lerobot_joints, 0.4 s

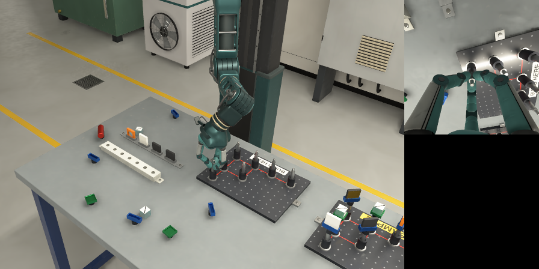R joints -46 4 99 -40 -101 -99, 350 183 924, -2 -1 -100, -72 70 1, 5, tips 0 -11 151, 10 6 151, -9 5 151. Torso joints 832. Base. Camera 1156 784 1768, -63 -51 -59, -64 77 2
{"j1.pos": -46.2, "j2.pos": 4.4, "j3.pos": 99.0, "j4.pos": -40.4, "j5.pos": -101.4, "j6.pos": -99.2, "grip.pos": 4, "thumb_x.pos": 0.0, "thumb_y.pos": -10.9, "thumb_z.pos": 151.1, "index_x.pos": 10.2, "index_y.pos": 5.9, "index_z.pos": 151.5, "middle_x.pos": -8.9, "middle_y.pos": 5.1, "middle_z.pos": 151.5, "t1.pos": 832.0, "forward.pos": 0.0, "left.pos": 0.0, "turn_left.pos": 0.0}

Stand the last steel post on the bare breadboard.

{"j1.pos": -46.2, "j2.pos": 4.4, "j3.pos": 97.3, "j4.pos": -40.1, "j5.pos": -99.9, "j6.pos": -98.0, "grip.pos": 12, "thumb_x.pos": 0.0, "thumb_y.pos": 9.8, "thumb_z.pos": 138.1, "index_x.pos": -17.3, "index_y.pos": -9.8, "index_z.pos": 129.2, "middle_x.pos": 18.0, "middle_y.pos": -10.2, "middle_z.pos": 129.3, "t1.pos": 832.0, "forward.pos": 0.0, "left.pos": 0.0, "turn_left.pos": 0.0}
